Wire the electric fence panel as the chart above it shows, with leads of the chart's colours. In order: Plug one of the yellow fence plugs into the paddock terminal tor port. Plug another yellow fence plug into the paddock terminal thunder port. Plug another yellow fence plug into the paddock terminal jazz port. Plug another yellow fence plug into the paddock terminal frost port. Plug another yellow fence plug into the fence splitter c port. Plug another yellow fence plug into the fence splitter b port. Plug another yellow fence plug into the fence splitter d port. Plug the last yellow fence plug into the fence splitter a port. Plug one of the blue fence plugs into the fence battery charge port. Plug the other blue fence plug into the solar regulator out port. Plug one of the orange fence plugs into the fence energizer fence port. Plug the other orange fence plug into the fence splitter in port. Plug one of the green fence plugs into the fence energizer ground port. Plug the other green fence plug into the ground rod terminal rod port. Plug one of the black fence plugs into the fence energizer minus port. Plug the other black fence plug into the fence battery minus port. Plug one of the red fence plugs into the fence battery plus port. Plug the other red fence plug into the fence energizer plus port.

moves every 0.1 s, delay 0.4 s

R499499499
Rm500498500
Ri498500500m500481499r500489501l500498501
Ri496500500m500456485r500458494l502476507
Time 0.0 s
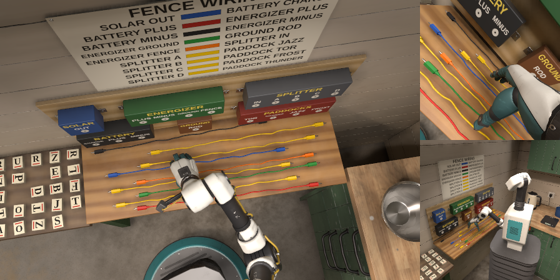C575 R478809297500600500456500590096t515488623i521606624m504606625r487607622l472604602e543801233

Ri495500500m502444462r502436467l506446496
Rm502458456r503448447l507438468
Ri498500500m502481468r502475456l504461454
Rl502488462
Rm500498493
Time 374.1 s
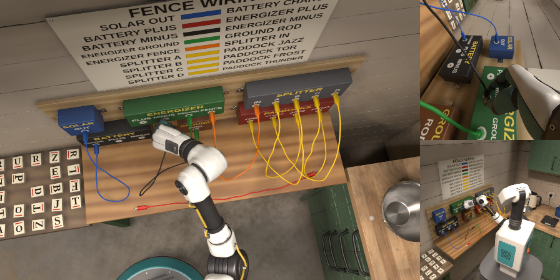C575 R469762326487562577401486494000t517536624i516557625m507545563r490543556l478541551e514778230

R499500505t501529487i505474487l501501499
R499500502t500522491i503480491
R499500501t500518493i503484493
R499500500t499515495i501486495
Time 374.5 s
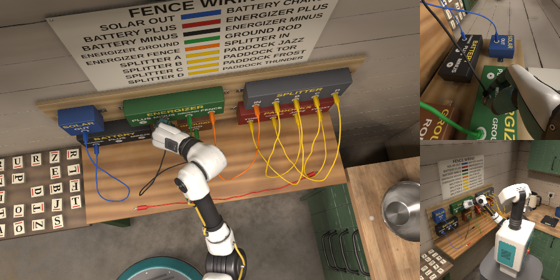C575 R469762327487562577401486494001t518535624i516556625m507545563r490543556l478541551e514778231

R499500498t499513496i497488495
R499499498t500511497i499490496
R499499498t502510497i501491497
Rt502510497i501492497
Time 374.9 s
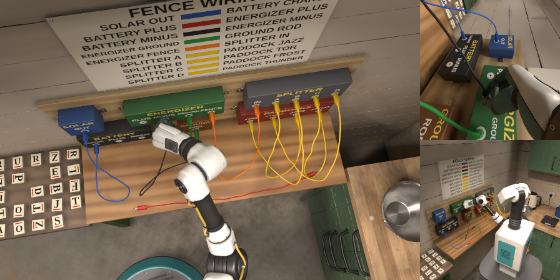C575 R469762327487562577401486494001t517535624i520557625m507545563r490543556l478542550e515778230

Rt502506499i500495499l500499501
Rt502504499i500497499m500500502r500499502l500499502
Rm500499503r500499503l501499503
Rm500499504r500499503l501499503
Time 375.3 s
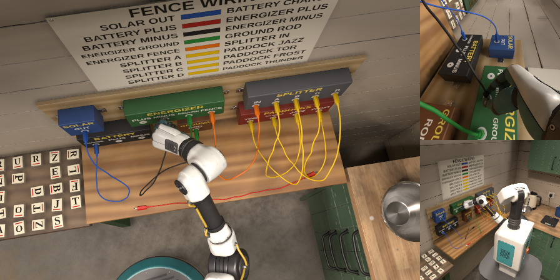C575 R469762326487562577401486495002t515534624i516558625m507545563r490543556l478542550e516778229

R499498499t501503499m500500502l500499501
R499498500t500501500i500499500m500501499r500500499l500500499
Rt500499500i500501500m500500498
R499498501t500497500i500503500m500500498
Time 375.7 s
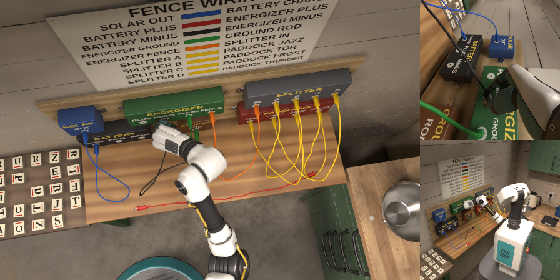C575 R469762326487562577401486495003t516534624i516559625m507544565r490542558l478541553e516778229

Rt500495500i499505500r500500499l500501499
Rt500494500i499508500m500499503r500499502l500499502
R499497496i500506500m500498504r500497504l501498503
R502490486499501499500i500503500m499500507r500499507l501498505
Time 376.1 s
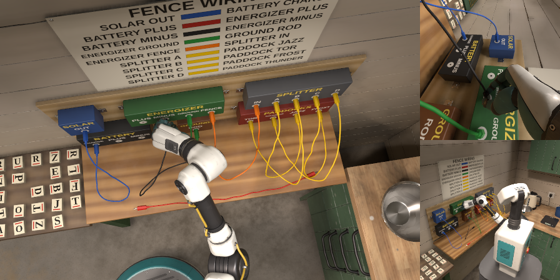C575 R469762327487562577401486495005t515532624i516560625m507544564r490542558l478541552e516778230

R505483475498503498500m499500505
R506483464495508496500m499501504l500500503
R505488458493512495500t500506500i500495500m500500504r500500503l500500503
R504492455492514494500t500505500
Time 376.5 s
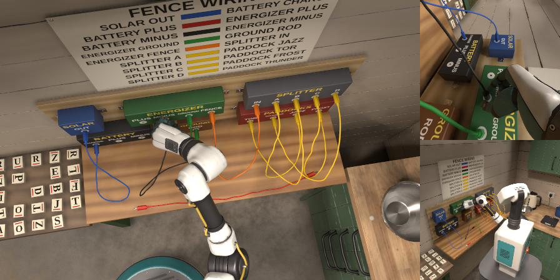C575 R470761325488562577401486495013t515527624i515567625m507543568r490540561l479539555e517778229

R504495455491515493500t500505500i500495500
R503501459492514493500t500503499i500496499m500501500r500500499
R501508464495513493500t500507498i501493498m500500497r500500497l500500498
R500519470498510492500t499501499i500497499m500501500r500500499l501500500
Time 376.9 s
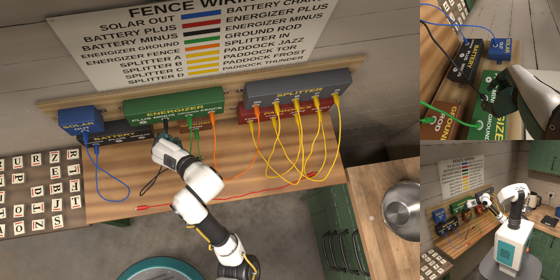C575 R474756309503569572401493511008t515530624i515564626m506543574r490540566l479539559e524778225

R498529477500507492500t500504499i501495499m500500499r500500499l500500499
R496540486503506493500m500500497r500500497l501500497
R496547494506507495500l501500497
R497551503507508497500t500495501i499505501m500500502r500500502l500500502
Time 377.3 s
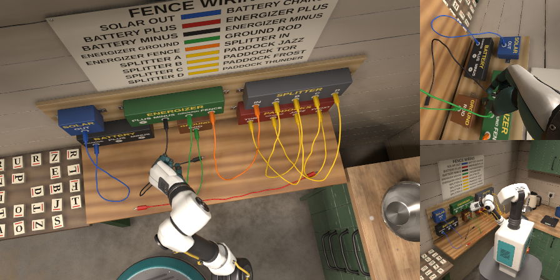C575 R476760293523572565404504529000t515536623i516558624m506543572r490540564l479539558e514786221

R499551511508510498500t500496502i499506502m500500502r500500502l500500502
R501550518508513499500m500500502
R503547522508515500500t500492501i499509501m500500502r500500502l500500501
R505543524507516501500i499507500
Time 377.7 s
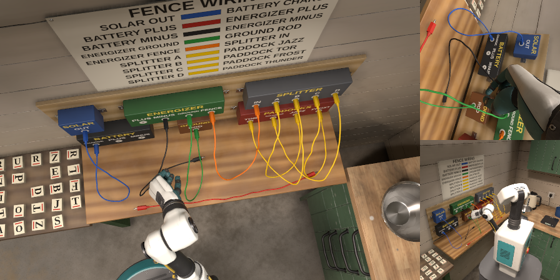C575 R476779290534566567408508539000t515537623i517556624m506543571r490540562l479539557e495802202

R507539526506517501500
R510534527505518501500
R512530527504518500500
R513528527503519499500
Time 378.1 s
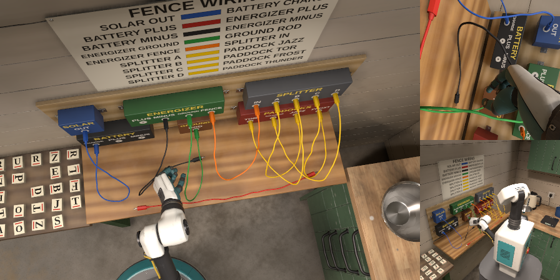C575 R479800300549559564420502560013t515527625i515566626m507544574r490540566l479539559e485806188

R513524525502518498500
R507514516502511499500
hold
hold
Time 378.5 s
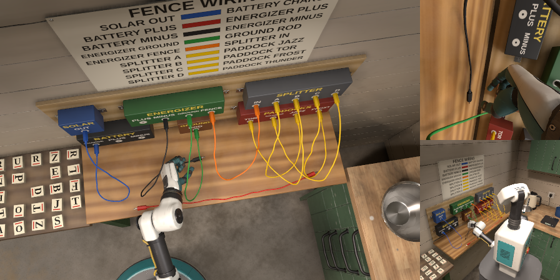C575 R484812310563556553436499577014t515526625i515567625m507544575r490540566l479539559e481805192

hold
R500498499
hold
hold
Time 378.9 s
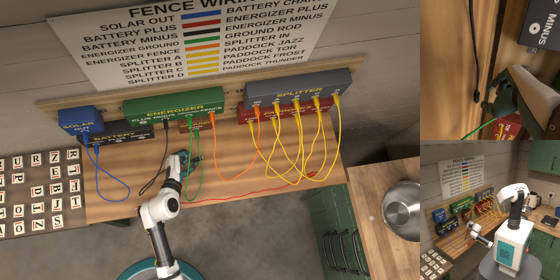C575 R486816314569555548444498583014t515526625i515567625m507544575r490540566l479539559e480804196

R502500500499500499500
R504502501
R504503501499500499500
R503504501
